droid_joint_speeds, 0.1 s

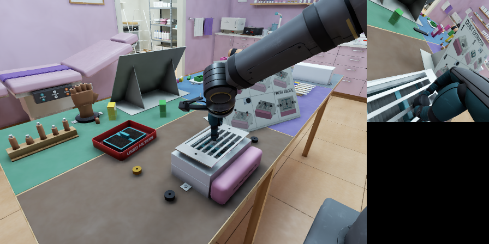R joints -22 10 -13 117 -48 50 101, 464 -39 124, 0 -5 -100, 48 -87 5, 10, tips 13 24 104, 13 54 106, 6 38 52. Torso joints 513. Base. Camera 182 385 428, 61 -63 -47, -71 -70 2

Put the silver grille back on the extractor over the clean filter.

[-0.01, -0.03, -0.01, 0.05, -0.03, -0.05, 0.17, 1.00, 0.000, 0.000, 0.000, 0.000, 0.000, 0.000, 0.000, 0.000, 0.000, 0.000, 0.000, 0.000, 0.00]
